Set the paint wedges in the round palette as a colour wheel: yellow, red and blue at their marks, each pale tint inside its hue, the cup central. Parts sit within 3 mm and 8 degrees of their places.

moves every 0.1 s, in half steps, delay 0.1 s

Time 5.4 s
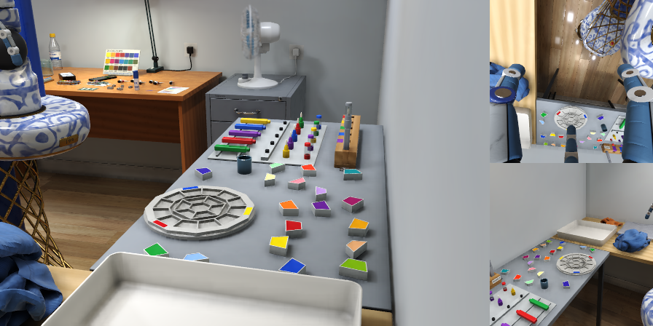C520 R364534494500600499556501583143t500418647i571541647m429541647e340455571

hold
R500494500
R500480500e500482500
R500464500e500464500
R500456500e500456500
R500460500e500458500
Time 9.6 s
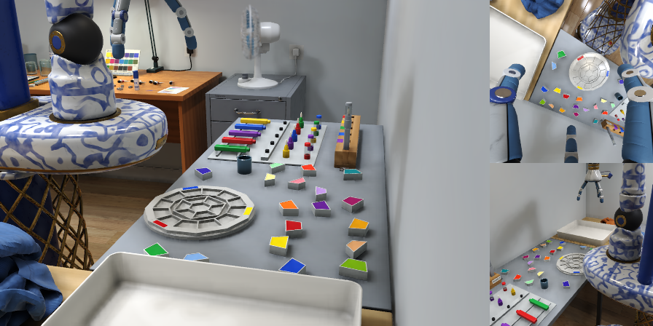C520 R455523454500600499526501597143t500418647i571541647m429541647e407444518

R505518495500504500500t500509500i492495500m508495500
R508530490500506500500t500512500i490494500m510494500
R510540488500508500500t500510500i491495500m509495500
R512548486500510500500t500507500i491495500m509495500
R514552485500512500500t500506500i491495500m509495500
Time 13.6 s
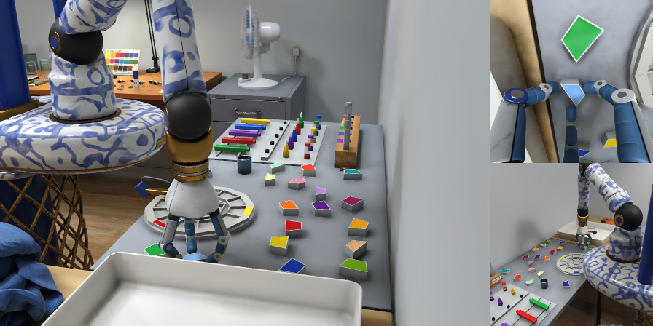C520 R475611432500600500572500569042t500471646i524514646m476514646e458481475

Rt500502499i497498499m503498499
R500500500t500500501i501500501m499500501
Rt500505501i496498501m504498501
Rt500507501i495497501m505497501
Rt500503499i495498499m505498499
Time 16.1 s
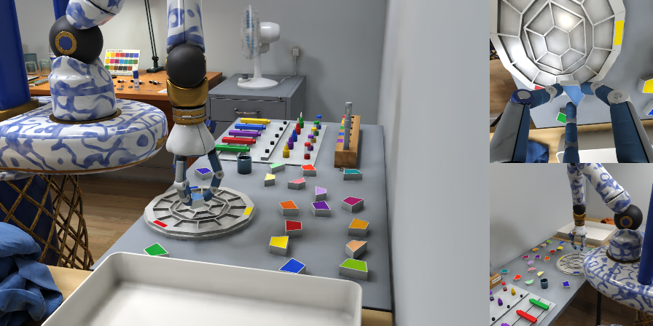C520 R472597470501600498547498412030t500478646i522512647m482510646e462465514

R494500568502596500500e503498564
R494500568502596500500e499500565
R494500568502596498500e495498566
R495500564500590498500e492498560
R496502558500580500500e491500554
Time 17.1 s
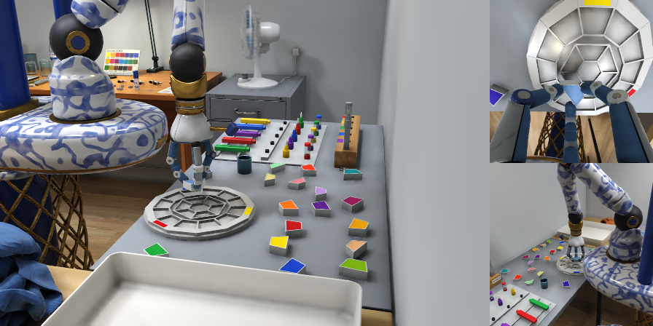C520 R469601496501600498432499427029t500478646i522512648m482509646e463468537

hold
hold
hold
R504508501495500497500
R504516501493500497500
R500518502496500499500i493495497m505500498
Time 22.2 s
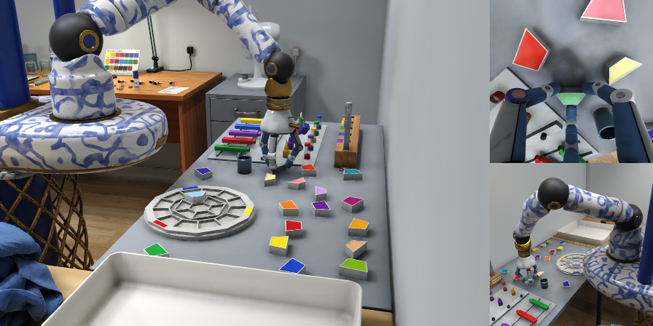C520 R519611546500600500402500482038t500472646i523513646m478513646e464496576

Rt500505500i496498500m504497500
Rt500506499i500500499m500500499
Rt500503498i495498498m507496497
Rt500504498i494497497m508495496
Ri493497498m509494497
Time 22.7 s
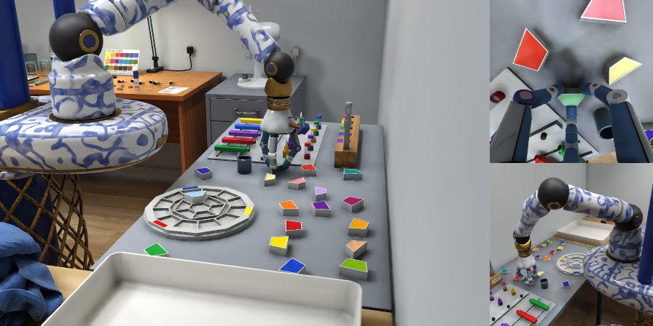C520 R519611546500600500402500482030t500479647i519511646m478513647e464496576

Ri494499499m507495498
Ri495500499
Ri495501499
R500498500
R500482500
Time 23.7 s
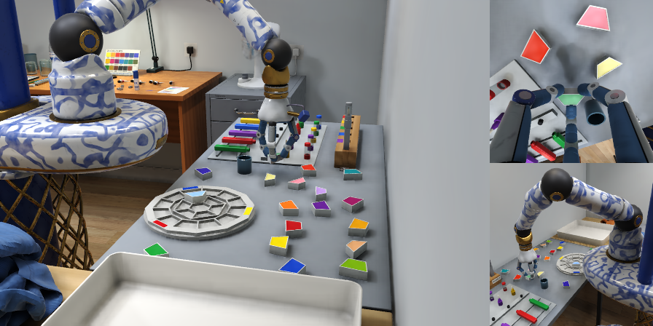C520 R516601541500600500405500468028t500479646i518509646m478512648e460485572

R441480419498428502500e497448450
R436494414498422502500e505452436
R436500412499418504500e510454427
R436500412499418504500i496501499e509458421
R436498412500418502500e505462416
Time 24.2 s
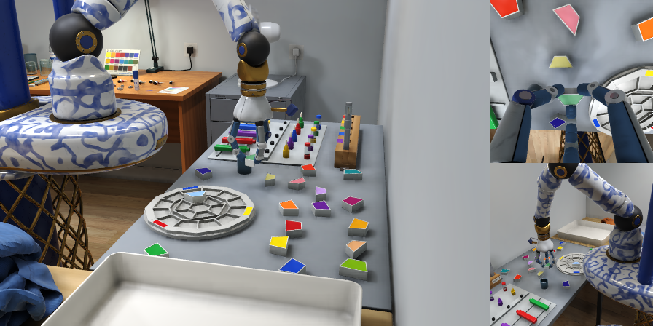C520 R499597519499600498449498414028t500479646i518508646m478512648e461471553

R436500412501420504500e503466412
R439500417499424504500e501472413
R446500426501432504500e498478421
R460508444500448502500
R473516462500464502500
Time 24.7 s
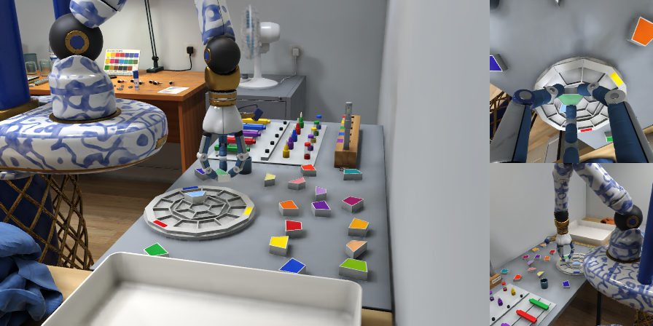C520 R483598497499600498515498401028t500479646i518509646m478512648e461464530

R487520482498482502500
R495520497
R500514500500500500500
R500504500
hold
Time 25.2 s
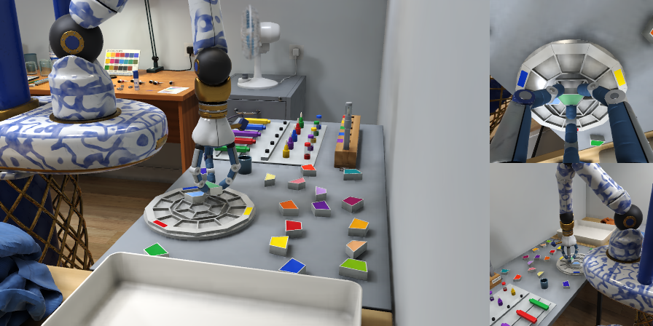C520 R481602493498600497527498404028t500479646i518509646m478512648e463466526

hold
R502506502496500503500
R502514502494498503500
R502520502
R500520500498500500500
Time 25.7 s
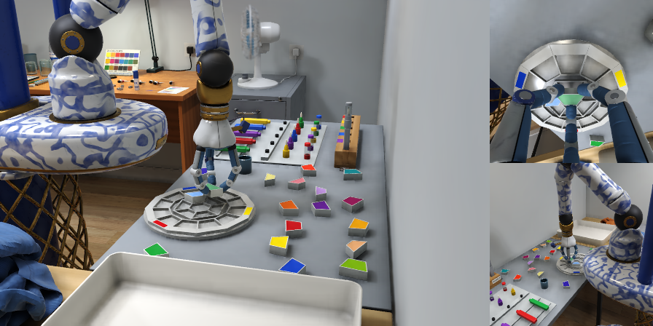C520 R481604493497600495528496404028t500479646i518509646m478512648e466469527

R500518500i495502499m507495497
R500516500i497501499m506496497
R500510500t500501500i499500500m502499500
R500506500t500499500i501500500m500501500
Rt500498500i502500500m499501500
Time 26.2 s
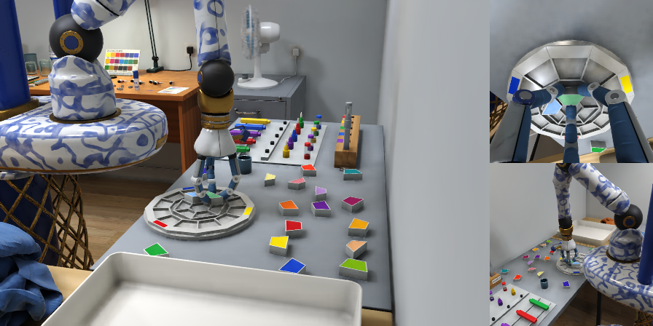C520 R481608493496600494527496404029t500479646i518509646m477513648e468471525

Rt500497500i502501500m499501500
Rt500497500i503502500m498501500
Rt500495500i505504500m496502499
Rt500495500i505504500m498501499
Rm500500499
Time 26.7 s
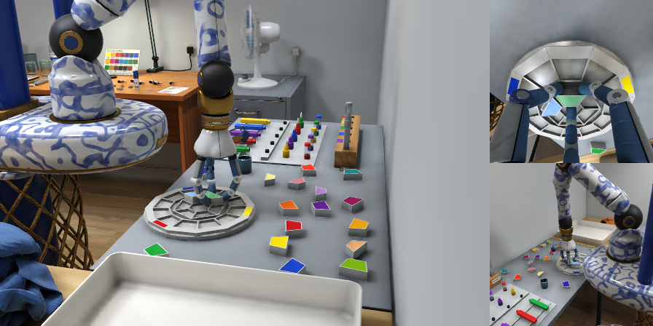C520 R481609493497600494527496404036t500475646i521511646m475514648e468471525

R500490500
R500472500
R507460495500494502500t500501500i498500500m503499499
R520458484500486502500t500504499i495498499m506497498
R541466468502472502500t500501500i499500500m502499499
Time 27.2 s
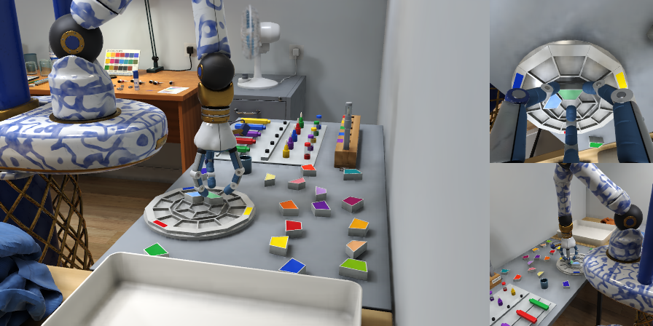C520 R482602492496600494531496405040t500472646i524514646m476514646e464467529

R562484450504456501500t500503499i496498499m504497499
R578498437504444501500t500499501i502501501m498501501
R589502431504438501500
R593500429504434499500m498501501e534542449
R593500429504434499500
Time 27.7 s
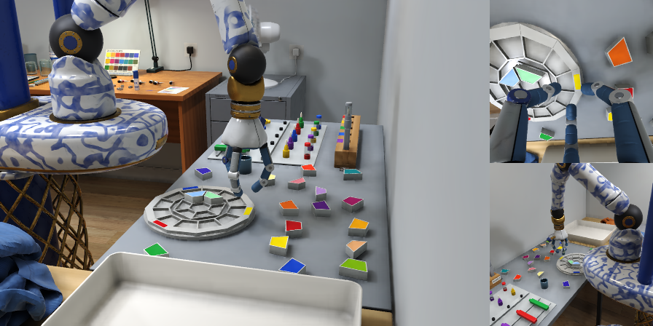C520 R499599479496600496566499425037t500473647i522513646m477513646e469473521

R593500429504434499500
R593500429504432497500
R595500428504432497500
R595502430504434497500
R591502431503436495500
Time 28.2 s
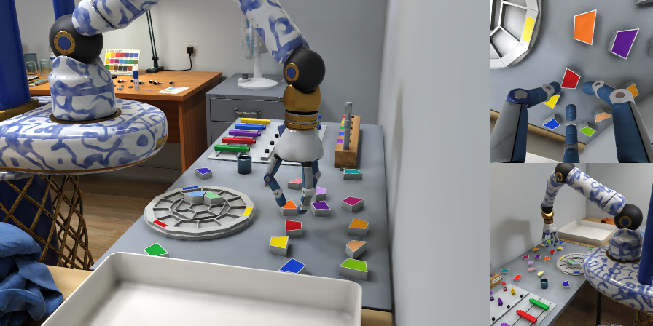C520 R527599457498600498599502486038t500473647i523514647m477513646e479492500

R586502436503440495500
R572510447501450496500
R552526462501464496500
R531534480502480498500
R513534492500492498500
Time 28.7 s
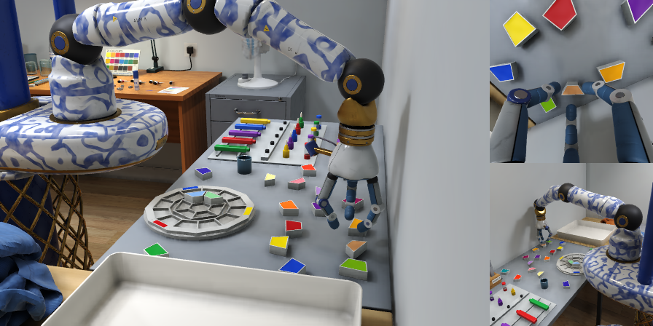C520 R545602443499600500595501531038t500473647i523514647m477513646e481518486

R504524499
R500510502
hold
hold
R502502500500502500500
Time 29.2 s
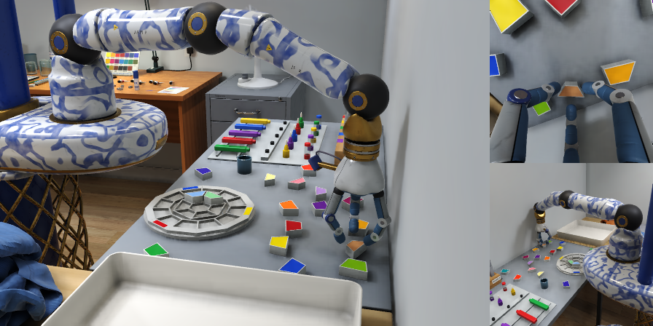C520 R546606443500600500594500533038t500473647i523514647m477513646e481520486

R502508498500506500500
R500516498
R500520500t500503500i498499500m502499500
R500518500t500505500i496497500m504498500
R500512500t500502500i498499500m502499500
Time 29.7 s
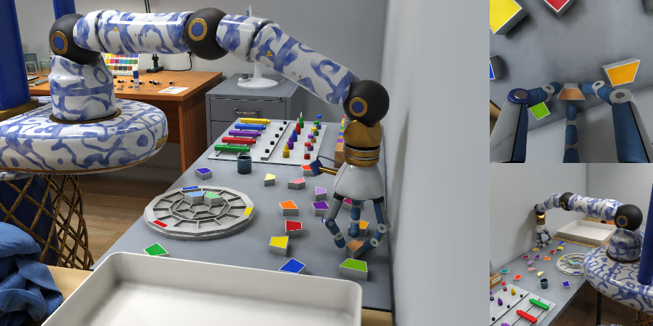C520 R547610443500600500595500530036t500474647i523513647m477513646e482524485

Rt500504498i495497498m505497498
R500500500t500501500i498499500m501499500
Rt500503499i497498499m503499499
Rt500503499i497498499m503498499
Rt500504499i496498499m504498499
Rt500502499i497498499m502498499
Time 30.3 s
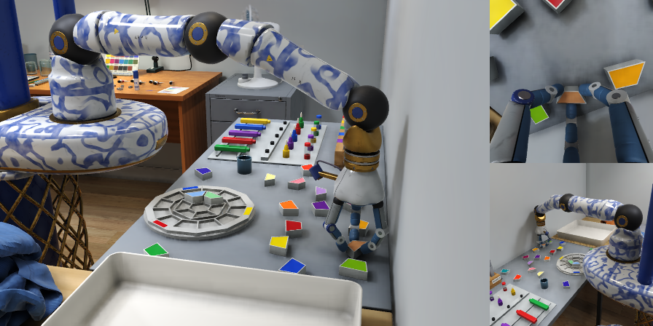C520 R547611442500600500595500530027t500479646i518511646m481511646e482524485

hold
Rm502499499
hold
R500496500t500503500
R500482500m503499499
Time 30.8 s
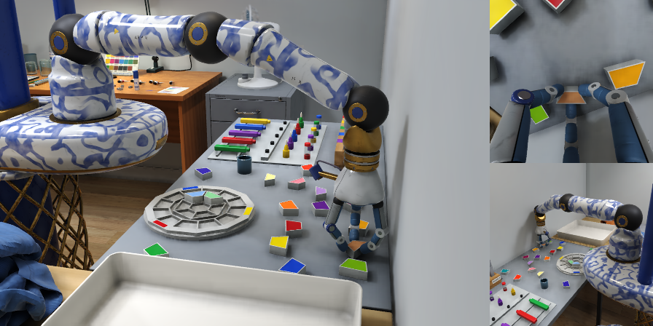C520 R547611442500600500595500530027t500479646i518510646m482511646e482524485

R498466500
R485454507500504500500
R468448516500508500500m503498499
R444452528500512500500t500502499e489384541
R421464538502516500500
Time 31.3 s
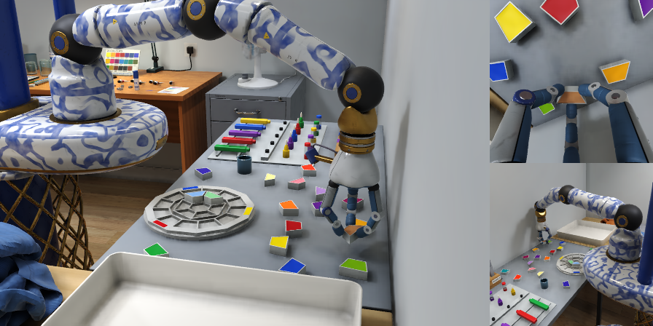C520 R542601445501600500596500526026t500479647i518510646m482511646e480503491

R406480545502520502500
R397492549500522502500
R397498551500522502500
R397500551503522504500
R397500549503522504500
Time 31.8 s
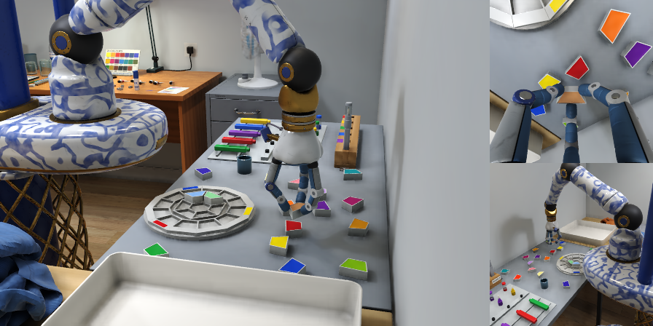C520 R516597458501600500600499508026t500479646i518510646m482511646e470478500

R397500551503522504500
R397500551502522502500e464452525
R399500548500522502500e463458523
R405500547501522504500
R414500542503518504500
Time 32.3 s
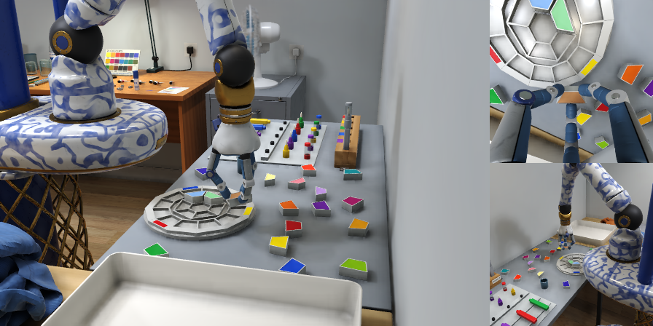C520 R488597471501600501599499487026t500479646i518510646m482511646e459465505

R436508531502514502500
R457516522500510502500
R479520510
R494520503
R500514500
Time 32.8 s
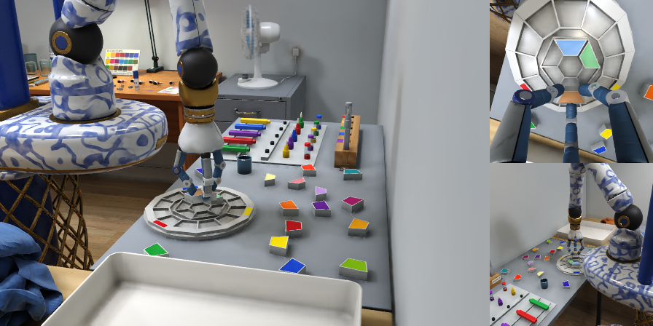C520 R476601478500600501597500478026t500479646i518510646m482511646e457464503

hold
hold
hold
R498508498500502500500
R498516498
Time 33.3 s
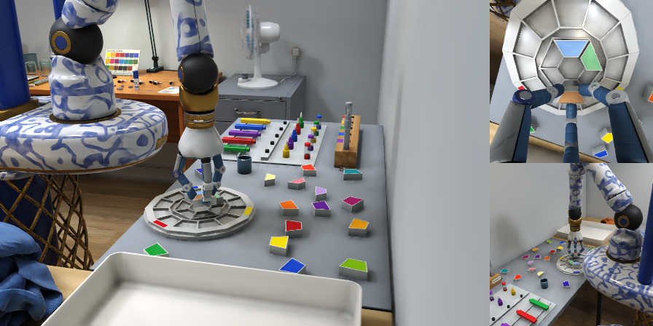C520 R476602478500600502597500477026t500479646i518510646m482511646e457464503

R498520500
R500518500
R500518500
R500516500i498499499m502499499
R500510498t500501500i499500500m501500500
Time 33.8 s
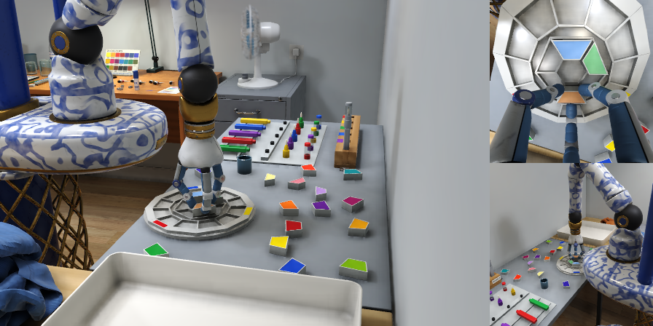C520 R475607478500600502597501477026t500479646i518510646m482511646e460468499

R500506500t500499500i501500500m499500500
Rt500498500i501501500m498501500
Rt500498500i502501500
hold
Rt500499500
R500496500t500499500m499500501
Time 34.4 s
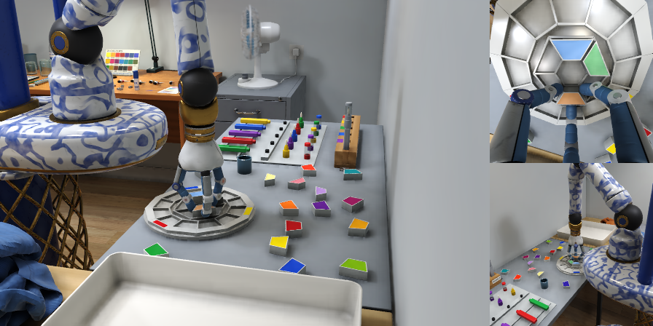C520 R475609478500600502597500477031t500477647i520511646m480512646e460469498

R500482500t500499500
R502466502t500497500i503502500m497502501
R512458512500498500500t500492500i507504500m494504500
R527460524500494502500t500493500m494504500
R550474540500490502500
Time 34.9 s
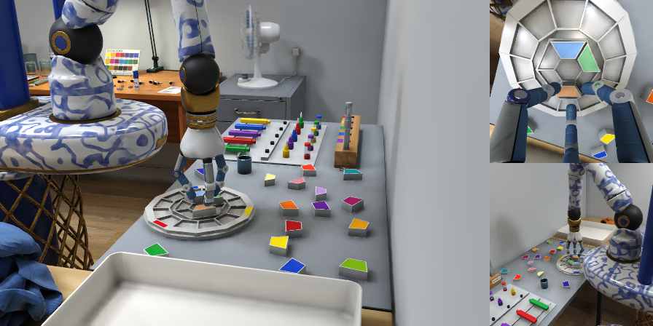C520 R477601479500600502598500478040t500471647i524514646m476514646e458465503

R571490555500486500500
R582500565500484500500
R587500570500484498500e531520564
R590500574500484498500e530524564
R590500574498482498500
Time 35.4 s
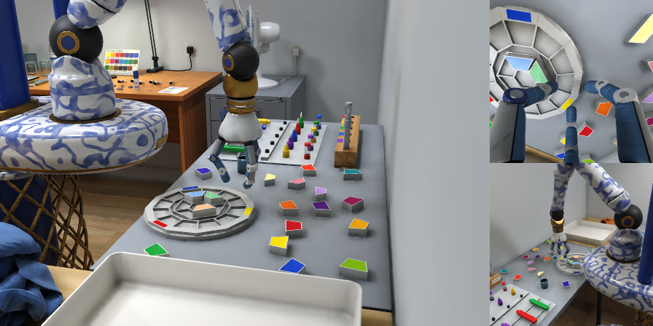C520 R498599496499600501600501491047t500469647i527516646m473516647e463466519

R588500572500482498500
R588500572500482498500
R585502566500484498500
R578504561500486498500
R557516547500488498500
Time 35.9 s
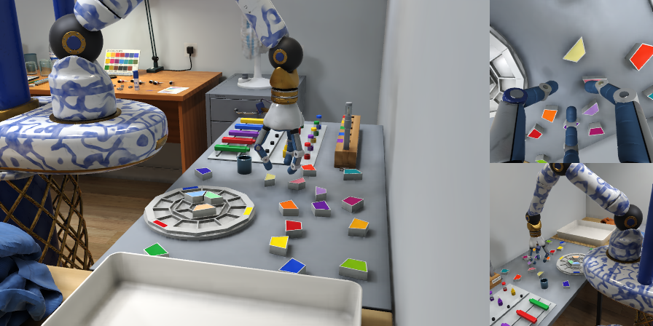C520 R522599515499600500600501507047t500469647i527516646m473516647e470475533

R536530530500492498500
R519534513
R505528503
R500516500
hold
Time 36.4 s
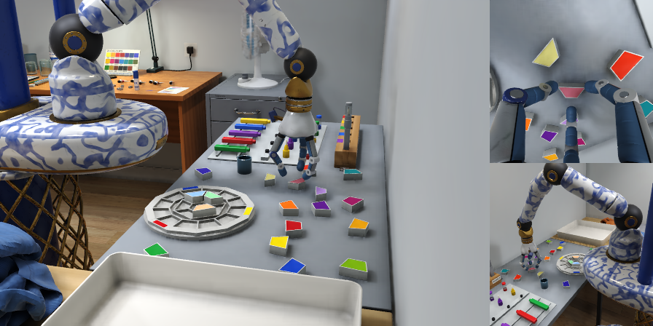C520 R529607521500600500599500512047t500469647i527516646m473516647e476484536

hold
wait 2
R500504500500502500500
R502508500500506500500
R502514500
R500520500t500503500i498499500m502499500
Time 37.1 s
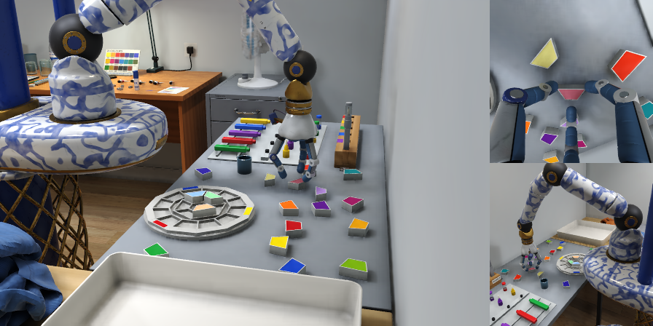C520 R529608521500600500600500510047t500469647i527516646m473516647e477485536

R498518500t500504500i496498500m504498500
R500510500t500501500i499499500m501499500
R500504500t500504499i496498499m505497499
Rt500501500i499499500m501499500
Rt500503499i498499499m503498499
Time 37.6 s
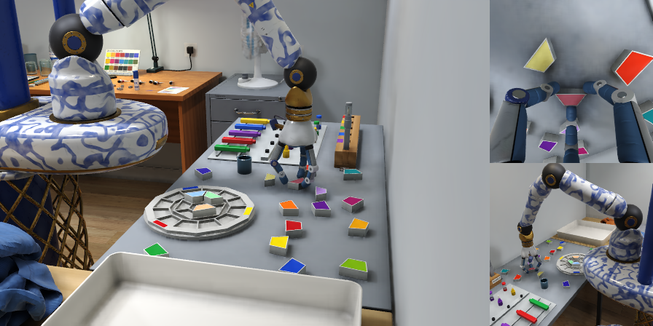C520 R529611521500600500600500509039t500473646i524514646m476514646e478487536

Rt500503499i496498499m504498499
Rt500504501i497499501m503498501
Rt500506501i493496501m499501501
Rt500499500i499500500m502499499
Rt500500498i498499498m505497497
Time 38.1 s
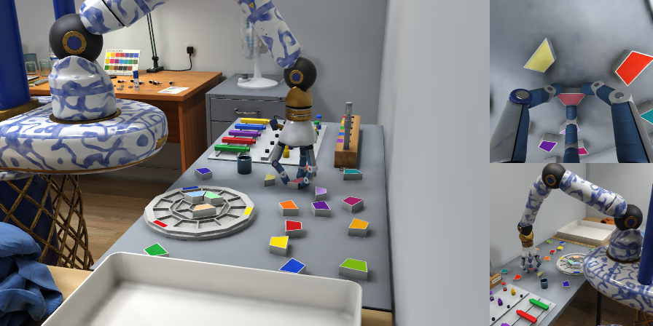C520 R529611521500600500600500510034t500476647i521512647m478513647e478487536

Ri500501498m506496497
Rt500505499i496499499m509495498
Rm508496499
Ri495500500m507496499
hold
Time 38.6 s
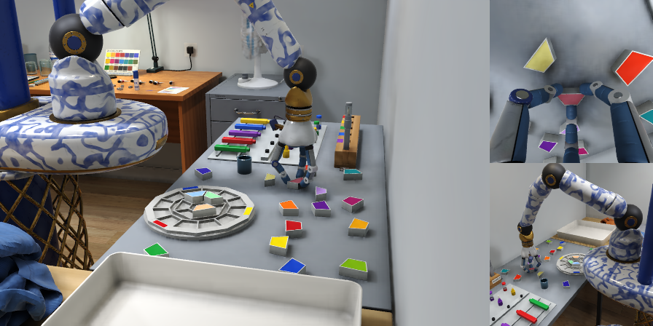C520 R529611521500600500600500509031t500477646i520511646m479513647e478487536

Rm506495497
R500490498i495500498
R500474498
R493458495500494500500
R480450487500484500500
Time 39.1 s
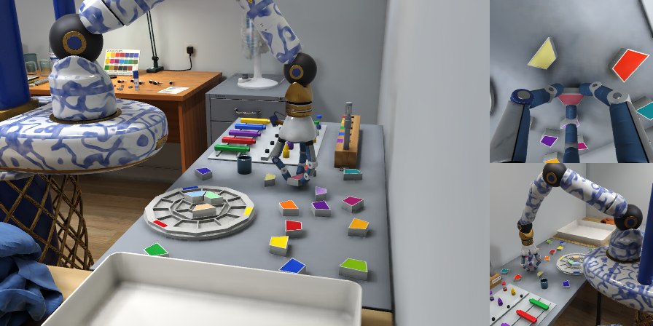C520 R529606520500600500599500511031t500477646i519511646m478512647e476483536

R461450474502470500500i496498499
R440460460502454500500
R424474448500440500500e461448454
R415488442500432500500
R410496441500430500500
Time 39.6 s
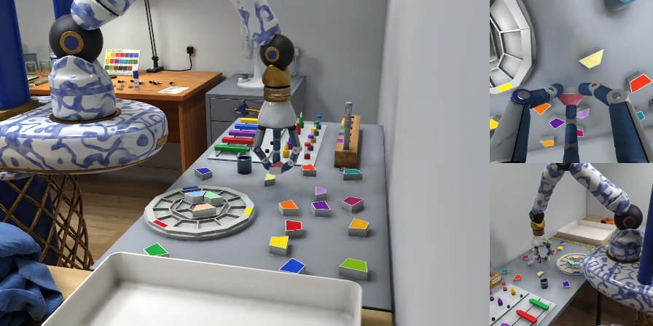C520 R512597509502600500584498554030t500478646i519510646m479512647e466469524

R410500439500428500500
R410500439500430500500
R410500439500428500500
R410498441500428500500i496501499m507496498
R412498440500430500500
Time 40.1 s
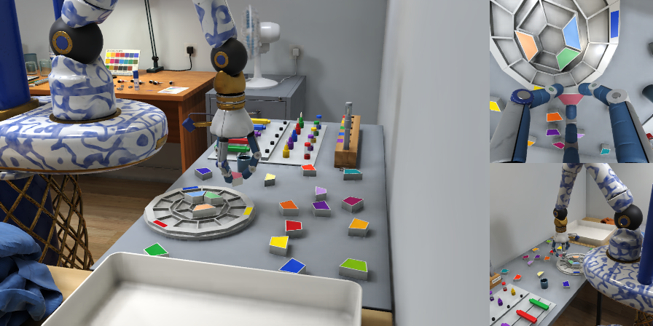C520 R487597492503600501531498595030t500478646i519510646m479512647e453461504

R415500442500432498500
R419500445500434498500
R433504455498446500500
R452512468498462500500
R472520481500478500500
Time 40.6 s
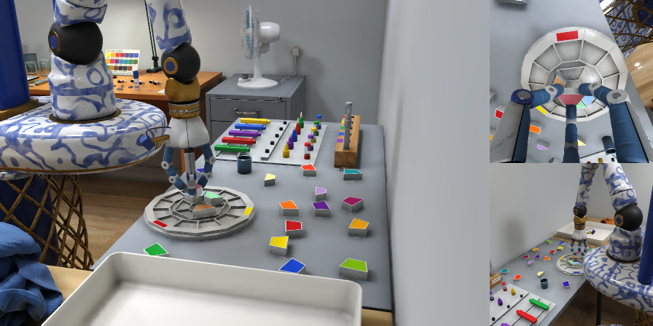C520 R468598480503600501480499598030t500478646i519510646m478512647e442459492

R488522492
R498516498
R502508500
hold
R500500500
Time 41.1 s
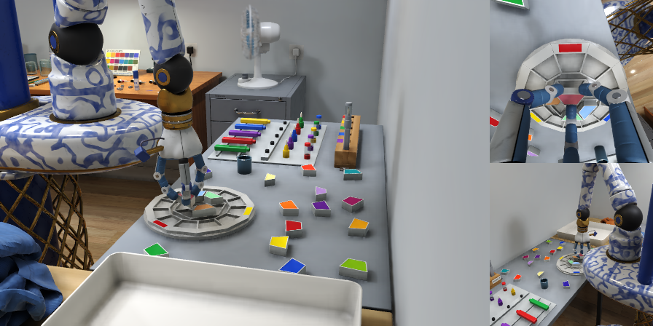C520 R466602478503600502474499597030t500478646i519510646m478512647e443461487

hold
R498502500500498498500
R496510499503496495500
R496516499
R498518498502500498500
R500520502
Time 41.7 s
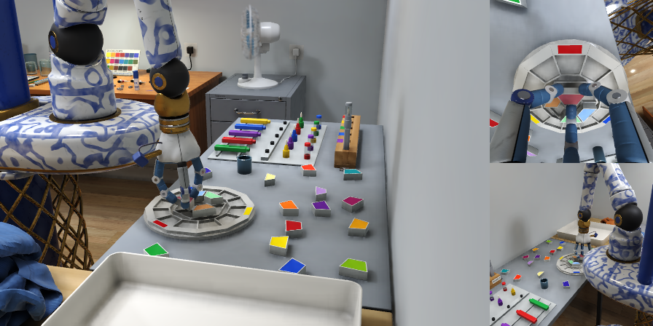C520 R465604478505600503472498596030t500478646i519510646m478512647e443463484

R500518500
R500514498t500501500i498500500m504497499
R500508500t500501500i499500500m501500500
Rt500499500i501501500m499500500
Rt500498500i502501500m498501500
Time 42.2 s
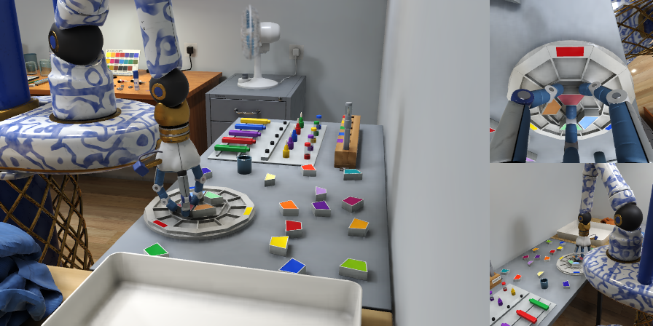C520 R465608478506600504472498596031t500478646i519510646m478513648e446466482

Rt500497500i502502500m498501500
Rt500496500i503502500m498502500
Rt500496500i503502500m497502500
hold
R500492500m499500499
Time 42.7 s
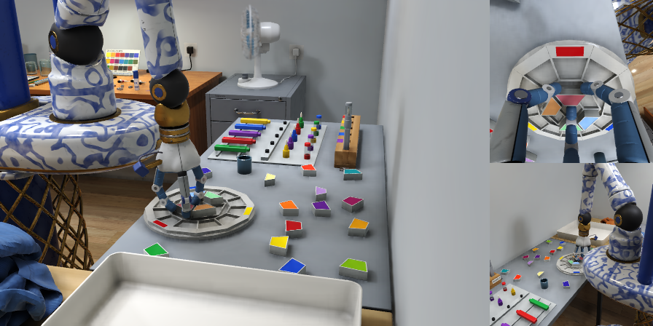C520 R465609478505600504472498596039t500473646i523512646m475515648e446466482

R500476500i501501500
R507462503t500497500i504503500m498501499
R518456511m498501500
R539464524500502500500
R563482536500506502500t500498500
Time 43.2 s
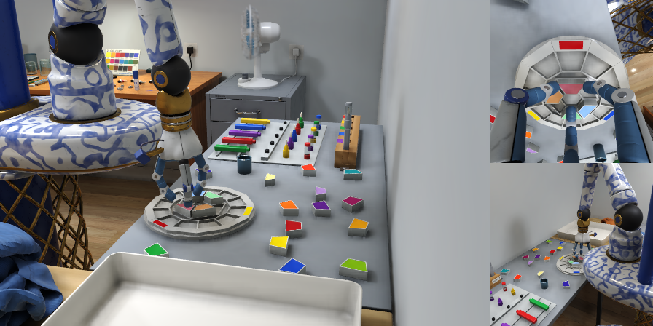C520 R468600480506600503473498596046t500470646i527515646m473515647e442460488

R581496545500506502500i500501501e553508548
R592500551498506502500e560514550
R595500552498508502500e555518547
R595500552500508500500e551522546
R597500554500506500500e548524544
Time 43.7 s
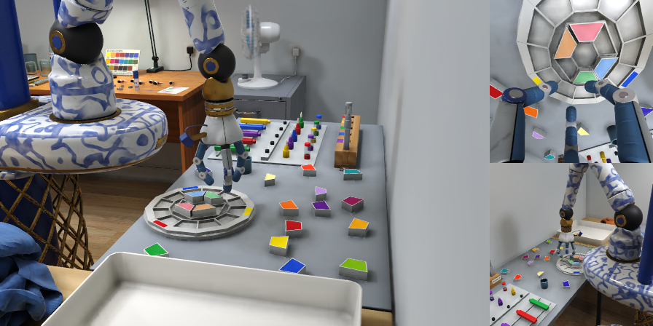C520 R492599492503600502479498598048t500468646i527516647m473515647e456464501

R597500556500506500500
R595500554500508500500
R595500552498508500500
R596500552498506500500
R597500556500506500500
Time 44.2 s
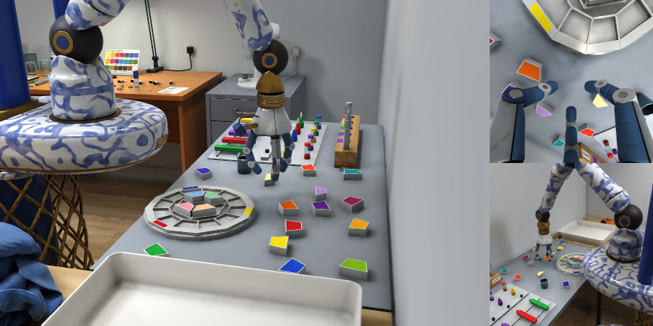C520 R518599507502600501486499599048t500468646i527516647m473515647e469473512

R597502554500508500500
R595500552500508500500
R597500554498508500500
R597500554498506500500
R595500552500506498500
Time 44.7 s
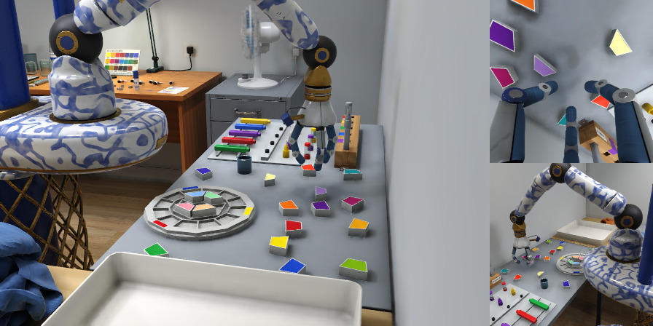C520 R545599522500600500493500600048t500468646i527516647m473515647e481490522

R590500549500506498500
R576508541500506498500
R556522531500504498500
R533530516
R513532506
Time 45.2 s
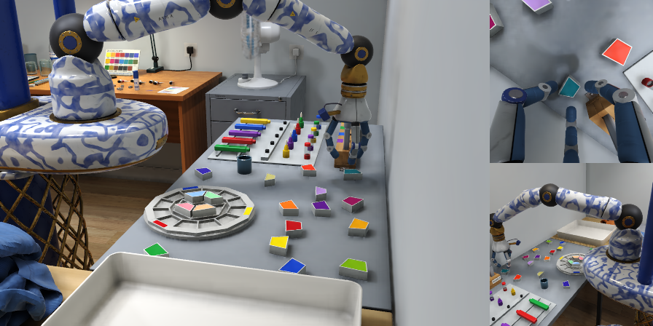C520 R564602533499600500498500600048t500468646i527516647m473515647e489513528

R504524501
R502510500
hold
hold
R500504498500498500500
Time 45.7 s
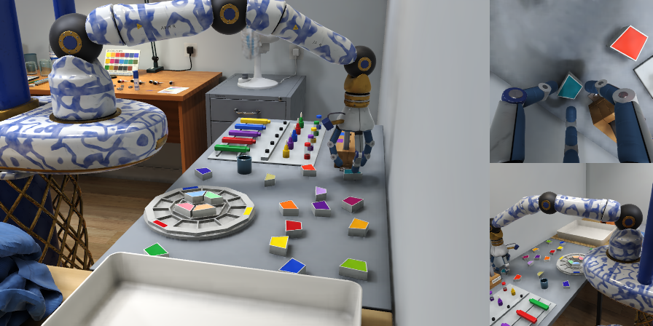C520 R565606534500600500498500600048t500468646i527516647m473515647e489515528

R499508496500494500500
R500514498
R500518500t500502501i497498500m503499500
R500516500t500501500i497498499m503499499
R500512500t500504499i494496498m506497498
